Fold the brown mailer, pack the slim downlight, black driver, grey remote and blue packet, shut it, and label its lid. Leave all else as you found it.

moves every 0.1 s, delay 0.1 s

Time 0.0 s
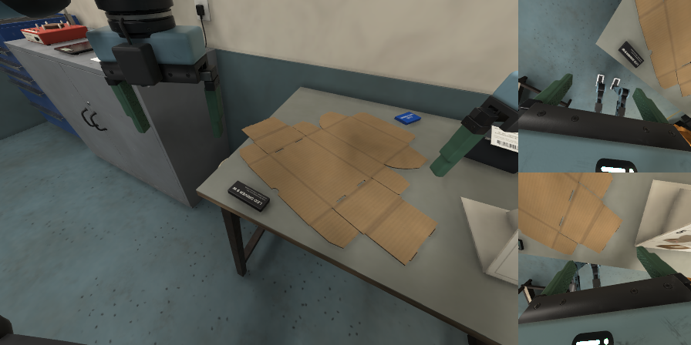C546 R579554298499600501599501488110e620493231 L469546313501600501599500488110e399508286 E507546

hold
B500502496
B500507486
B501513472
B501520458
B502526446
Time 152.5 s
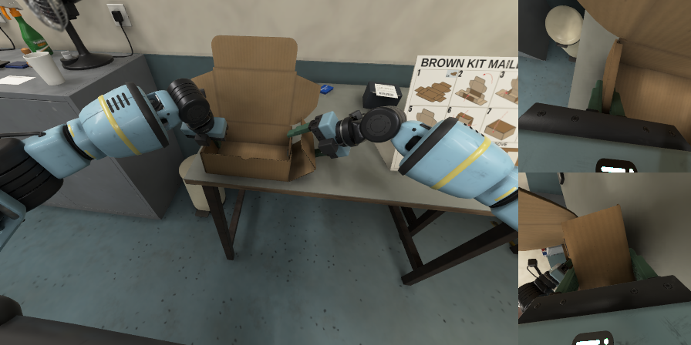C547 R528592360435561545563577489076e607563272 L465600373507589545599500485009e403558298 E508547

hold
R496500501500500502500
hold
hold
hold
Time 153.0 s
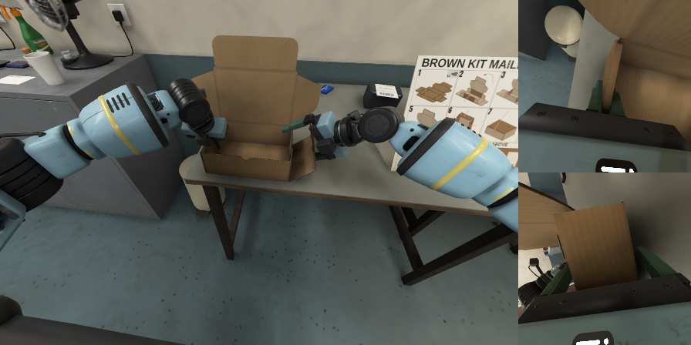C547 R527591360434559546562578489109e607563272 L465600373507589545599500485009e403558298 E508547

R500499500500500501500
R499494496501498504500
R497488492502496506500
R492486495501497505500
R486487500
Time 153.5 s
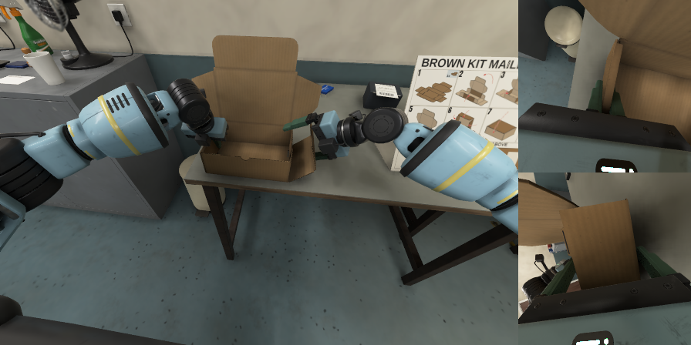C547 R526588358429554544557582492110e608564271 L465600373507589545599500485009e403558298 E508547

R483488503
R484491503
R488494502
R491496501
R495498501
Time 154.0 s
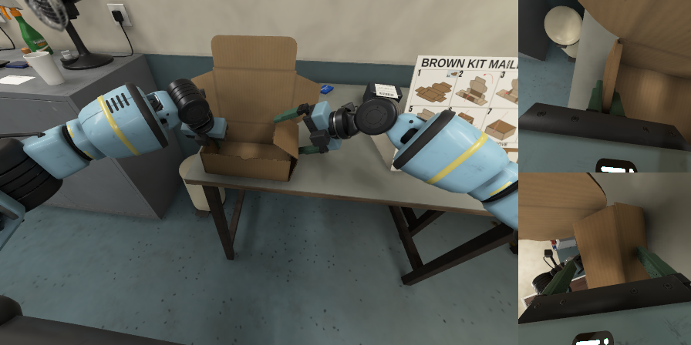C547 R519583359428554544557582492110e604562274 L465600373507589545599500485009e403558298 E508547

R498501501500500500477
R502505501
R505509500500500500463
R504510499e505503496
R503509499
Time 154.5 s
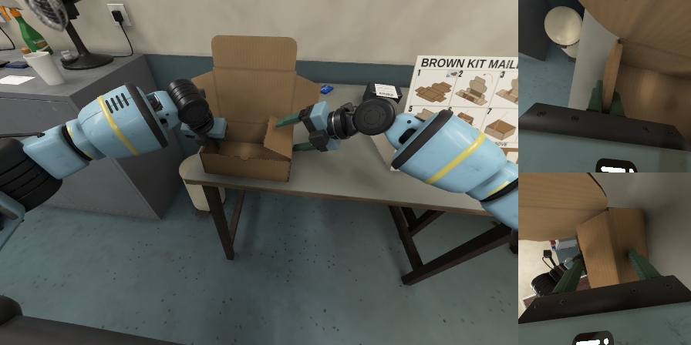C547 R520585359429555544558581492068e605563273 L465600373508589545599500484009e402558298 E508547

R501506500
hold
hold
hold
R496501499499501489500
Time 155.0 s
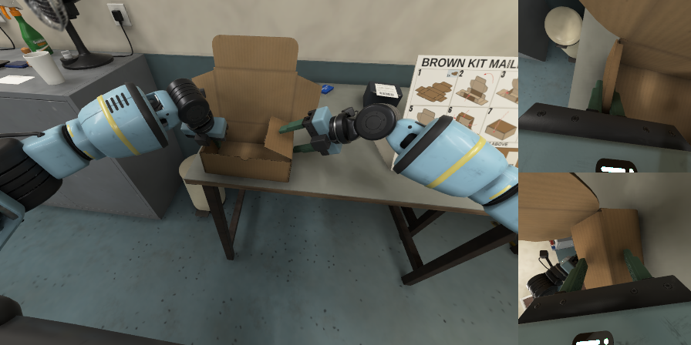C547 R521586359428554544557582492066e605563273 L465600373507589545599500484009e403558298 E508547

R492502497497502477500
R489504499496502470500
R490509501495501466490
R493516501495501465500e453466523
R495521502495500466472e451473518
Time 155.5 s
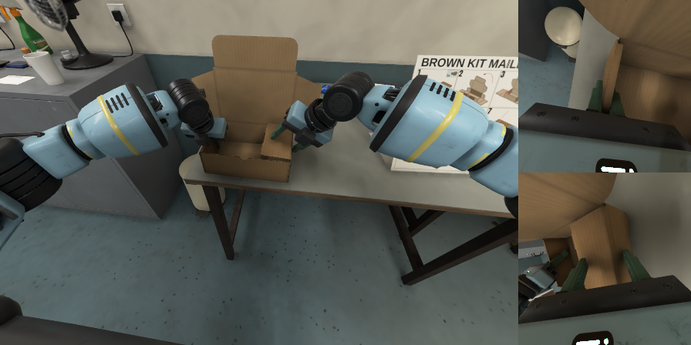C547 R517590358469586540591540486057e590545283 L465600373507589545599500484009e402558298 E508547

R499526505495500469500
R500530510496499474490
R500528514498499485492
R502521514500500496490
R504515512504500501490
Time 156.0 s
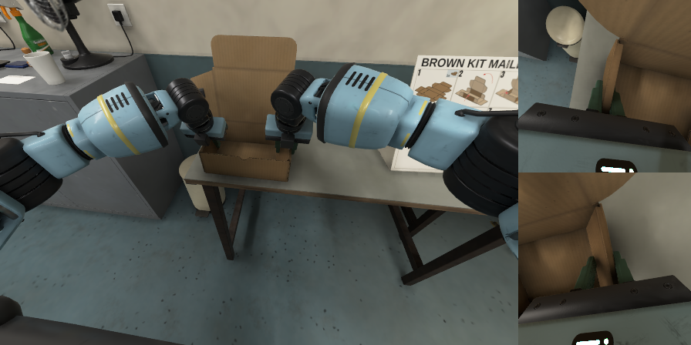C547 R521599362505594534599500484029e571542288 L465600373506589545599500485009e403558299 E508547

R506508508507499501490
R503505505506499501490
R501504504503500501490
R498503502501500501492
R497502502501500501494
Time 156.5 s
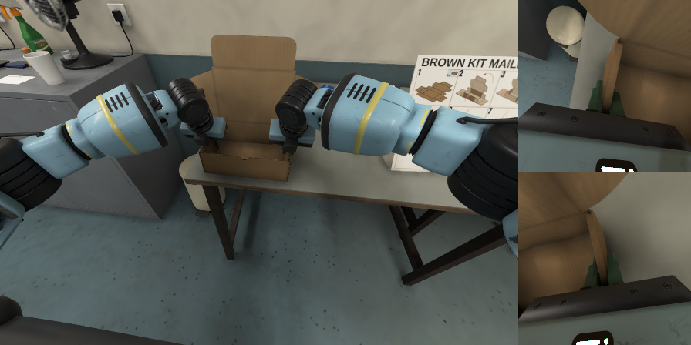C547 R523601363506591540599501484009e574543288 L464600373506589545599500485009e402558298 E508547

R496502502501500501495
hold
R496503503501499501497
R497505506503499501500
R497508509506499501500 L504505499
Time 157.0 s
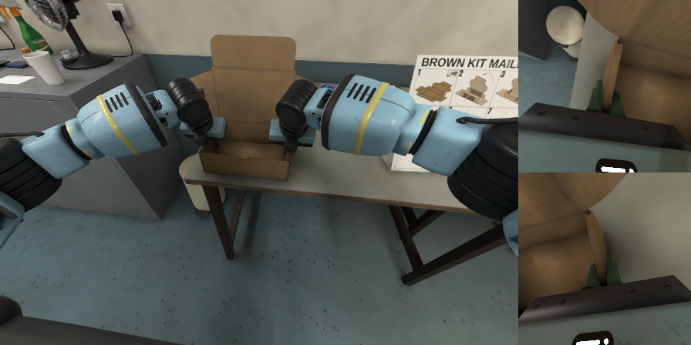C547 R523601364506591541599500485009e574543288 L464600373506589545599500486009e403558299 E508547

R497513509506499501506
R497518507e499506500
R497519504
R496519503
R496520503
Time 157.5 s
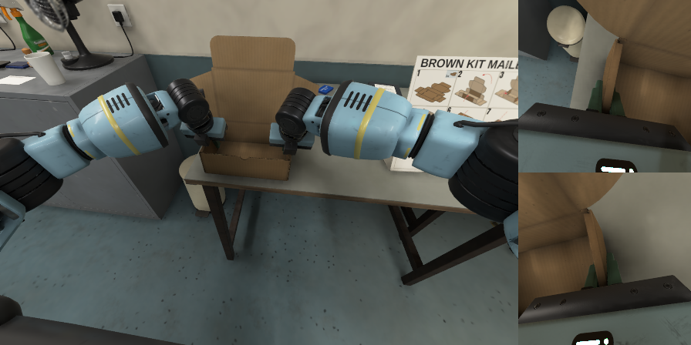C547 R523603366506589546599501486010e575544288 L464600373506589545599501486009e403558299 E508547

R496521502
R497521502
hold
hold
R497519502500500501514
hold
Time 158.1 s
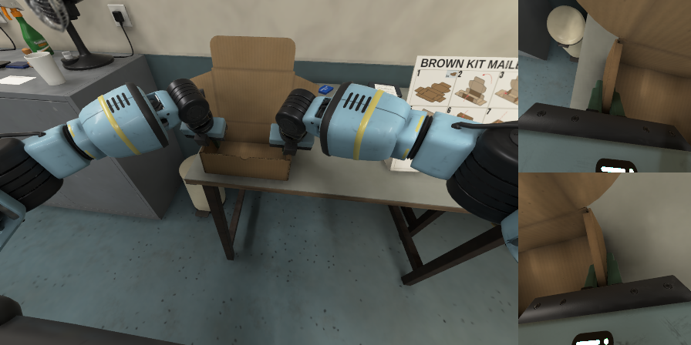C547 R523603366506589545599501486011e575544288 L464600373506589545599501486009e403558299 E508547

R497519503
R498518503
R499513503
R499504504
R499497504
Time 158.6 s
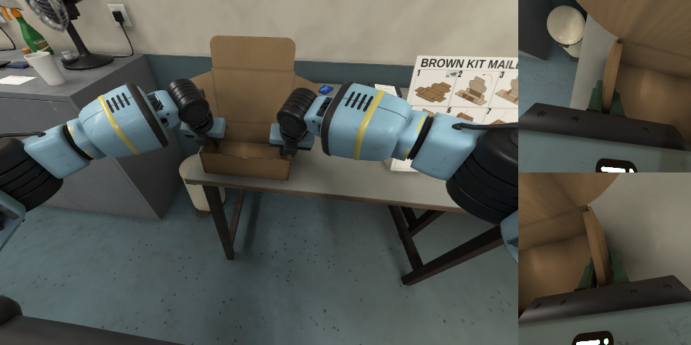C547 R523604365503590543599503487024e575544288 L464600373506589545599501486009e403558299 E508547

R499494504
R500494502
hold
hold
hold
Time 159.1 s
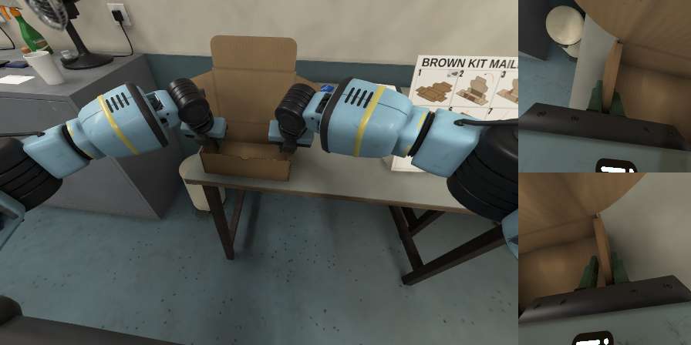C547 R522601366505589545599502486024e575543288 L465600373506589545599500485009e403558298 E508547

R500485501500500500512
R501470500 L502505499499501500525
R501463499e503480498
R501466497e502479498
R499466493e503479497
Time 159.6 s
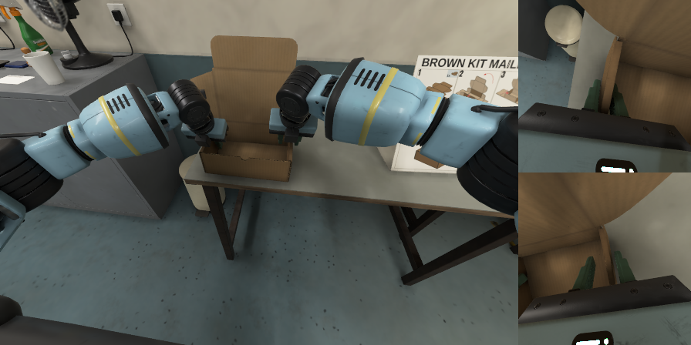C547 R522589365505589545599502486036e575536287 L465601372507589544599500484032e403558298 E508547

R499470489 L500498500
R500481492 L500485500
L500471500
L500463500
L500463497
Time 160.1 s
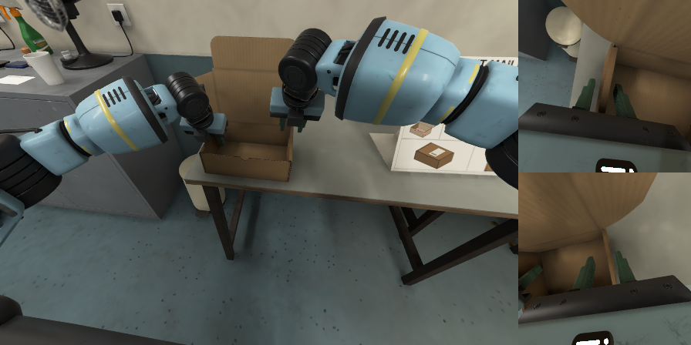C547 R522579362505589545599502486036e577531286 L465593372507589544599500484034e403554299 E508547

L499464493
L498467490e495483499
L498480492
hold
hold
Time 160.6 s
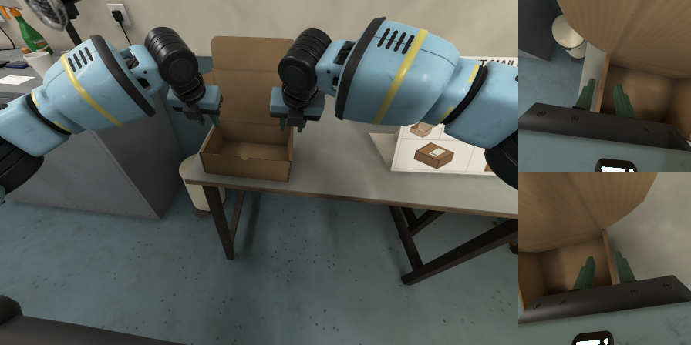C547 R522579362505589545599502486036e577531286 L465578369507589544599500484034e402548299 E508547

hold
hold
hold
R499499499
L501500500
hold
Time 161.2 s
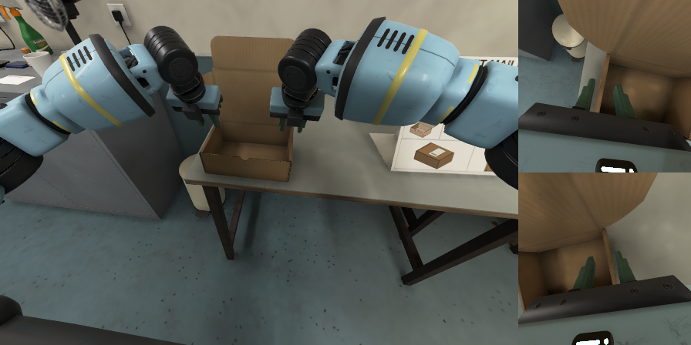C547 R522579362505589545599502486036e577531286 L465578369507589544599500484034e402548299 E508547

hold
hold
R517498477498500500488 L485494480497499500521
R534496454496500501500 L471488461494499501500
R543493444495500501500e560492476 L464485452492500501500
R542495443494499501500e555491472 L465486452492500501500
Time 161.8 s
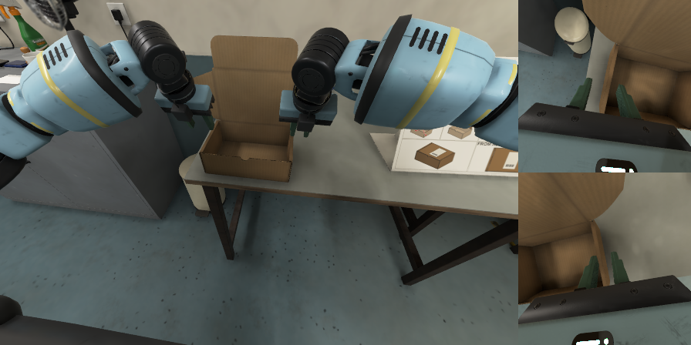C547 R531578349504591542599502486024e594529280 L457575358506592540599500485055e391547293 E508547

R542496444493500500500 L464487453492499501500e464493475
R542496444493500500500 L464487452491499501500e467492474
R542494444493500501500 L464485452491500501500e469490472
R542494444493500501500 L465485452492500501500
R542495444493500500500 L465486452492500501500
